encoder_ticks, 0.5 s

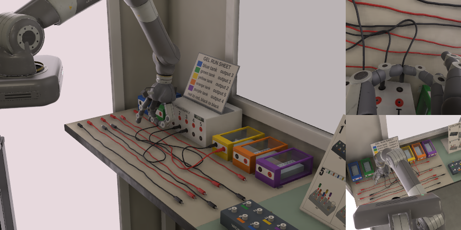R joints -36 64 4 84 -14 46 -93, 495 365 818, -13 -5 -99, -51 86 2, 0, tips 0 -14 157, 30 95 176, 0 8 159, -30 95 176. Torso joints 889. Base. Camera 293 -1493 1590, 13 92 -36, 99 -14 -1
1636,2780,2090,3007,1894,2566,984,0,0,-14,157,30,95,176,0,8,159,-30,95,176,889,0,0,2048

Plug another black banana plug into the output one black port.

1633,2795,2083,2988,1905,2573,1014,0,0,-9,155,30,95,176,0,0,155,-30,96,176,889,0,0,2048
